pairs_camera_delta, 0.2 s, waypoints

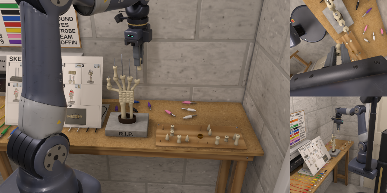R -22 -123 920, 1 86 50, 38 -47 80, 14. Base. Camera 674, -1 -87 -50

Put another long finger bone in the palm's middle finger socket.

position x=-54 y=-70 z=+5 rotation rx=+0.2 ry=+1.3 rz=+0.6 grip=-14 | base forward=+0 left=-1 turn_left=+0.0
